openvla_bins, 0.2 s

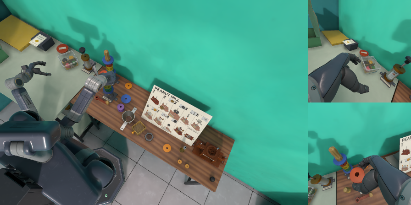R -306 -170 1111, -49 -16 86, 85 -28 44, 45, tips 15 15 124, 24 75 125, 6 77 126, -10 43 56, -22 42 51. L -730 -227 1214, 57 -10 81, 56 77 -30, 81, tips 15 1 124, 24 -95 126, 6 -95 126, -10 -40 66, -21 -39 59. Base. Camera 1245, 9 -42 -90

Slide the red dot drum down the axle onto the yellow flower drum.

127 130 132 128 128 128 82 128 128 128 128 128 128 128 128 128 128 128 128 128 128 128 128 128 128 128 128 128 216 128 128 128 128 128 128 128 128 128 128 128 128 128 128 128 128 128 128
